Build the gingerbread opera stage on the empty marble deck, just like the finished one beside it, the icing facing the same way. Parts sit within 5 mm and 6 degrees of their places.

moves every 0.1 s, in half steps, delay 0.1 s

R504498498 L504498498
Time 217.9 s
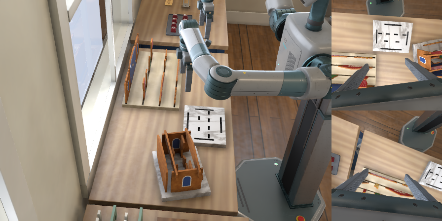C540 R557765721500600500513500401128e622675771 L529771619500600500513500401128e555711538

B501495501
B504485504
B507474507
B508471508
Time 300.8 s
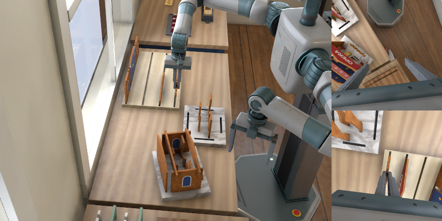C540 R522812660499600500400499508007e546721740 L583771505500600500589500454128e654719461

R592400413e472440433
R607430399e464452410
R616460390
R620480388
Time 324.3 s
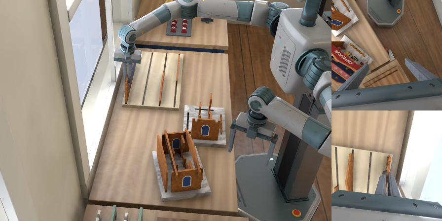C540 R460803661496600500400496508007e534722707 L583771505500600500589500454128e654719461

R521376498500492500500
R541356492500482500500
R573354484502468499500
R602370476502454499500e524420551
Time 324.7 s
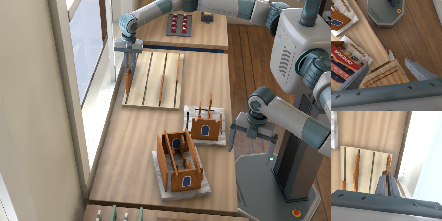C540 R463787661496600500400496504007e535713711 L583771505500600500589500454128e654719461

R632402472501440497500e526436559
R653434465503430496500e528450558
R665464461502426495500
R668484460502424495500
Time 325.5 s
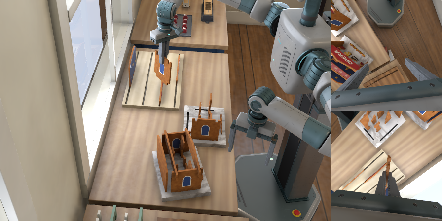C540 R504767650497600500419497442007e543699727 L583771505500600500589500454128e654719461

R670500459500422496500e498490488
R668500460500422496500e492494477
R659500462500426496500e490492467
R644502465500434496500e487492457
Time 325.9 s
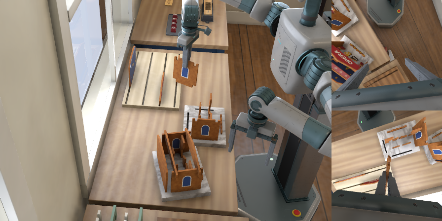C540 R534767642498600500455499411007e543697727 L583771505500600500589500454128e654719461

R617504473500446496500
R588510479501460497500
R555528489501476497500
R529554494499488498500
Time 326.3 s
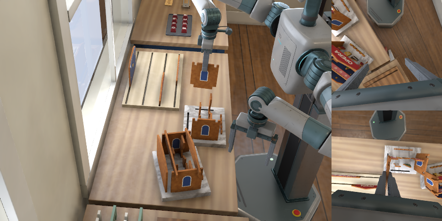C540 R554767636499600500486500401007e541695720 L583771505500600500589500454128e654719461

R511590499
R505616502e482578491
R504626503e483584489
R504618503e486576491
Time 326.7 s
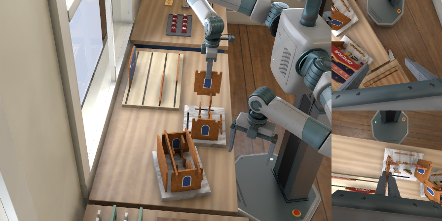C540 R557779636500600500492500400007e538703718 L583771505500600500589500454128e654719461

R503592501
R503564501
R503534501
hold
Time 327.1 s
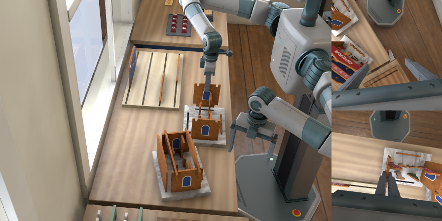C540 R557796635500600500492500400007e536714717 L583771505500600500589500454128e654719461

hold
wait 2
R501500502
R499504503
R499508503
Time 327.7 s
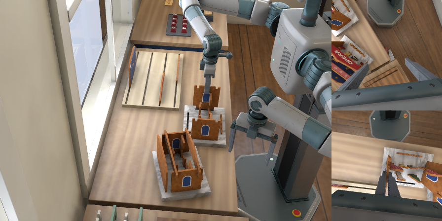C540 R557798635500600500492500400007e536716716 L583771505500600500589500454128e654719461

R499512503
R501512502
R501514502
R503514501
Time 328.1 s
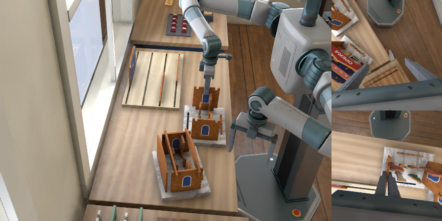C540 R557800635500600500492500400007e536717717 L583771505500600500589500454128e654719461

R503514501
R504514503
R502514504
R502512504
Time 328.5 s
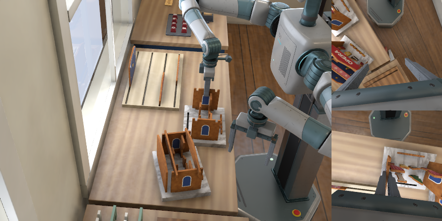C540 R557803635500600500492500400007e536719716 L583771505500600500589500454128e654719461

hold
R501502502
hold
hold
R501498502
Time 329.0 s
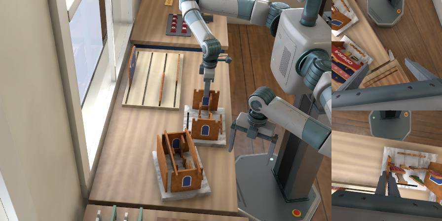C540 R557804635500600500492500400007e536720716 L583771505500600500589500454128e654719461

hold
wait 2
R501498502500500500510
R502498504500500500509
hold
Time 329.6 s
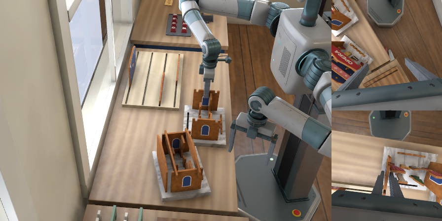C540 R557804635500600500492500400017e536720716 L583771505500600500589500454128e654719461

hold
hold
R503492501
R503480501500500500528
